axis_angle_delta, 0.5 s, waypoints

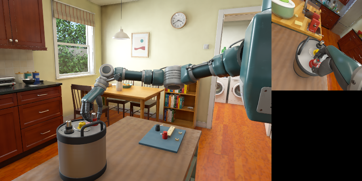R 650 -41 1041, -14 5 -99, 30 95 0, 28, tips 15 25 125, 24 68 125, 6 69 126, -10 40 64, -21 39 59. Base. Camera 147 521 1310, 46 -87 -19, -88 -47 2

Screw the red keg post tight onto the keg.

position: 0.0 0.1 0.0; rotation: 0.02 -0.02 1.00 19.2; gripper: 0.6; thumb: 0.0 0.2 -0.1; index: 0.0 -0.7 0.0; middle: 0.0 -0.9 0.0; ring: 0.0 0.0 0.1; little: 0.0 0.0 0.1
base: 0.0 0.0 0.0
